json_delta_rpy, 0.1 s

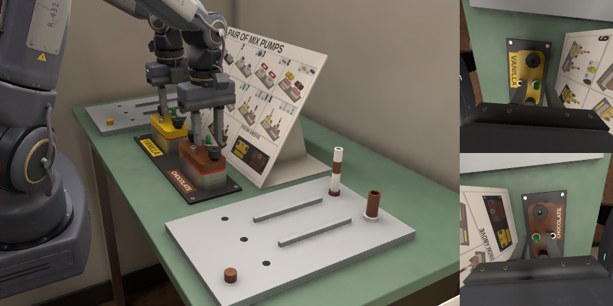R 435 -100 79, 0 0 -100, -100 0 0, 36. L 435 99 80, 0 0 -100, 100 0 0, 36. Base. Camera 83 -877 439, 42 80 -42, 88 -47 -1

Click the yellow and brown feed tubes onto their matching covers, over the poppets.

{"right": {"position": {"x": 0.5, "y": -0.8, "z": 6.5}}, "left": {"position": {"x": -0.1, "y": 0.4, "z": 5.3}}}
